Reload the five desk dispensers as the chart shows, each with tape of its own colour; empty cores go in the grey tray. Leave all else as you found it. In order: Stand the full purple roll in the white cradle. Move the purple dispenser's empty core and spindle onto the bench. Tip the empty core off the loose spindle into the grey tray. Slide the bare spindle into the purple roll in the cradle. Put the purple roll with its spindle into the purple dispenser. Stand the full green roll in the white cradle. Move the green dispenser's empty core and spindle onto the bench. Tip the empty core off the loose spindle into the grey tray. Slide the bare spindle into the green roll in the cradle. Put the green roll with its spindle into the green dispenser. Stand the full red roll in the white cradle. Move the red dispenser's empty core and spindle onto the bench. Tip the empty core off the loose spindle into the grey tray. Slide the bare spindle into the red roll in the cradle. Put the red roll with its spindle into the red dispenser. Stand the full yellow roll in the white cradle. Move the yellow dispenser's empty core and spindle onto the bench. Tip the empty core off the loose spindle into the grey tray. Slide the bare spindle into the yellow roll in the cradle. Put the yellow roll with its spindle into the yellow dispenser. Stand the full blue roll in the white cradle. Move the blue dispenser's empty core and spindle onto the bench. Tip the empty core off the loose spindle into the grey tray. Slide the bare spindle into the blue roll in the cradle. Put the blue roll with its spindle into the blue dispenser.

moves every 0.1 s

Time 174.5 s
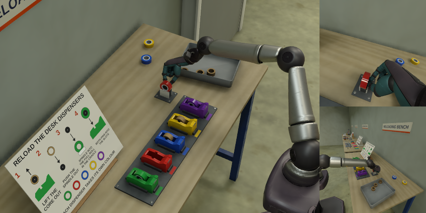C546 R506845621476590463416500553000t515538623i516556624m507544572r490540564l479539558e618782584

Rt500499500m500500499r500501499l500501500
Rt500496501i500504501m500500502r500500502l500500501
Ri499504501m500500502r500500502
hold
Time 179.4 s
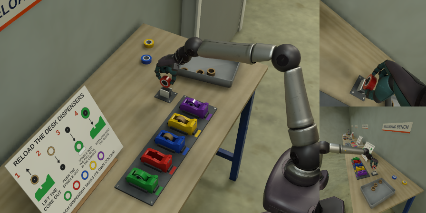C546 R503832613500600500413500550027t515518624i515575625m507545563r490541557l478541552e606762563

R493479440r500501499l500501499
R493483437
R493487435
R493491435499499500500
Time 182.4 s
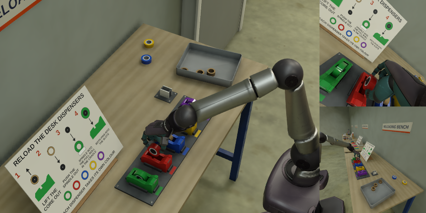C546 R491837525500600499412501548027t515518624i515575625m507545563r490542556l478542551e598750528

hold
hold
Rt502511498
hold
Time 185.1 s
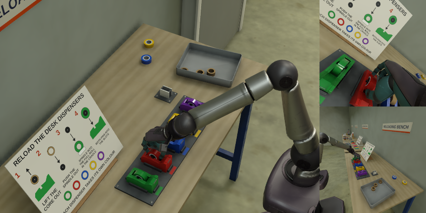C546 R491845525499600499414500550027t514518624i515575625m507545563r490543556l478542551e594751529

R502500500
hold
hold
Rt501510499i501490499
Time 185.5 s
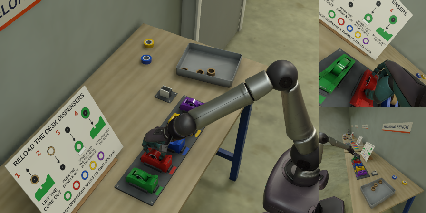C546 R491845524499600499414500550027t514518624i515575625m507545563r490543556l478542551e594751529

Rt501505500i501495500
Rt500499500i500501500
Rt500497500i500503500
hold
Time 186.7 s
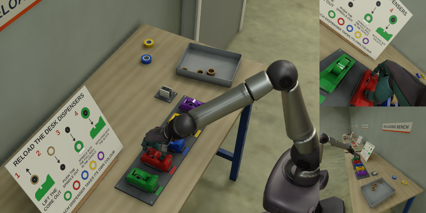C546 R491845525499600499414500550032t514515624i515579625m507544572r490540564l478540557e594751529

R501488500l501500501
R501473500t500498500i500502500r500500501l501500501
R501458501t500493500i500507500m500500501r500500501l500500501
R502451500
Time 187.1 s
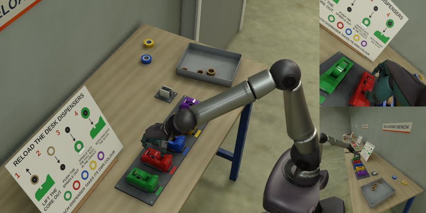C546 R491838524499600499414500550035t514513624i515582625m507544573r490540565l479540559e597750528

R502457501r500500501
R502468500
R501481501
hold
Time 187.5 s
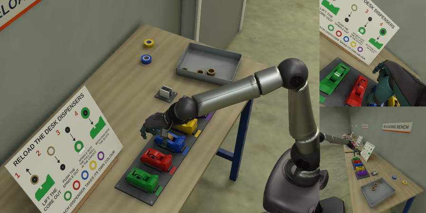C546 R491826525499600499414500551042t514508624i515586625m507544574r490540566l478539559e601748527

hold
R502499500
hold
hold
B501496500
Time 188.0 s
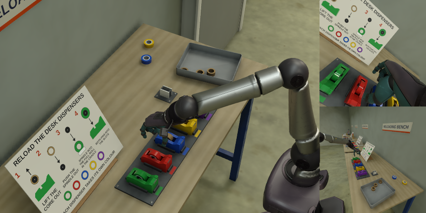C546 R491825525499600499414500550042t514508624i515586625m507544574r490540566l478539559e601748527

B503487500
B505476500
B508464500
B510454500
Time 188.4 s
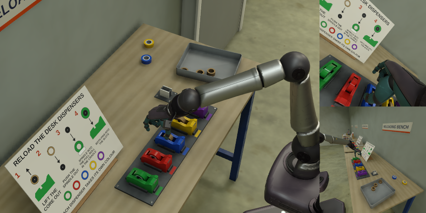C546 R494825533499600499414500551042t514508624i515586625m507544574r490540566l478539559e604748536

B512446500
B513440500
B514436501
B515434501
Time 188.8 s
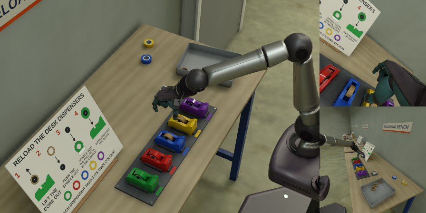C546 R503825561499600499414500550042t514508624i515586625m507544574r490540566l478539559e612748560

B515435500
B514437500
B512442500
B511449500
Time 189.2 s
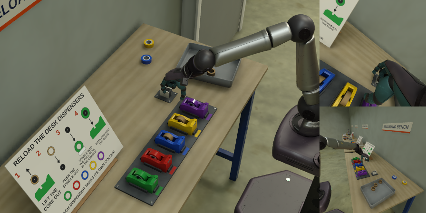C546 R510825583499600499414500550042t514508624i515586625m507544574r490540566l478539559e620748586

B509458500
B507468500
B505479500
hold
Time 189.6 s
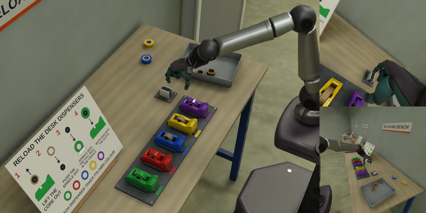C546 R515825598499600499414500550042t514508624i515586625m507544574r490540566l478539559e625748600

hold
hold
hold
hold
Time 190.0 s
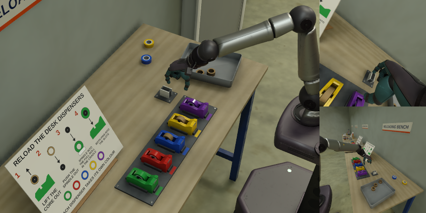C546 R514825597499600499414500550042t514508624i515586625m507544574r490540566l478539559e624748600

R497499515502498500500
R492499530505496499500
R487499548507493498500
R485499558509492498500
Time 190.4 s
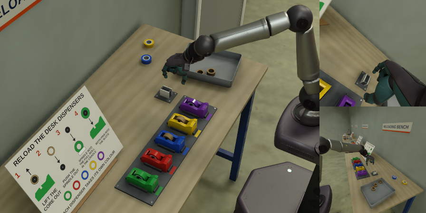C546 R511825608501600505411499545042t514508624i515586625m507544574r490540566l478539559e622750603

R484499564510491498500
R483499565510491498500
R482499565510491498500
R482500565510491498500
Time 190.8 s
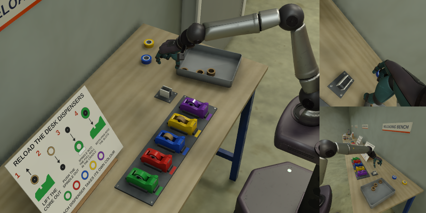C546 R505825631503599517406497535042t514508624i515586625m507544574r490540566l478539559e618754611

R483500565511491498500e484520530
R483500565511491498500
R483499565511491498500
R483500564510491498500
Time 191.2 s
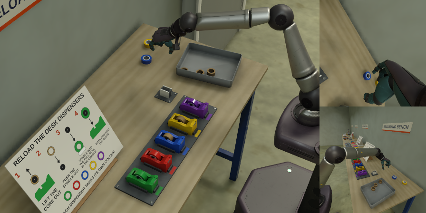C546 R499825652504596528403496525042t514508624i515586625m507544574r490540566l478539559e612761622

R483501564510491498500
R483503564510491498500
R483508563511491499500
R484515562511491499500
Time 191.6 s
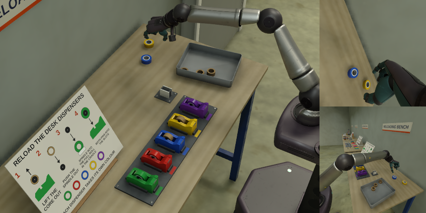C546 R492827677502591541401497513042t514508624i515586625m507544574r490540566l478539559e605772631

R485524559511491498500
R486531556511491498500
R486535551511491498500
R488536546510492499500
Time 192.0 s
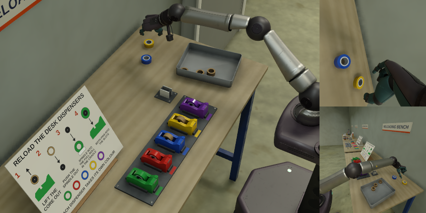C546 R487837697500585552400499502042t514508624i515586625m507544574r490540566l478539559e597787639

R491533535507494499500
R494529524505496499500
R497523512503497500500
R500518504
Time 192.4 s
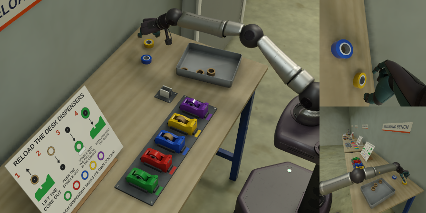C546 R484847706498582557400500497042t514508624i515586625m507544574r490540566l478539559e593799642

R501511501
hold
R501501499
hold
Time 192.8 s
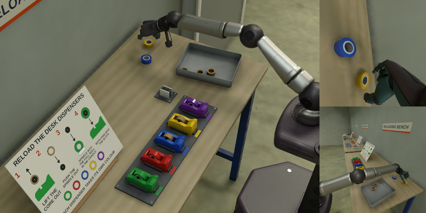C546 R484850706498582557400500496042t514508624i515586625m507544574r490540566l478539559e593799643

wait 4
R501499499
R501499498
hold
hold
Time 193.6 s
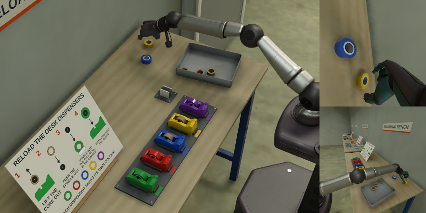C546 R484850705498582557400500496042t514508624i515586625m507544574r490540566l478539559e593799643

hold
R501505497
R502511495t501502500i500499500
R502515495t501507500i500495500r500500499
R502515497t500503500i500496500r500499500e500505504
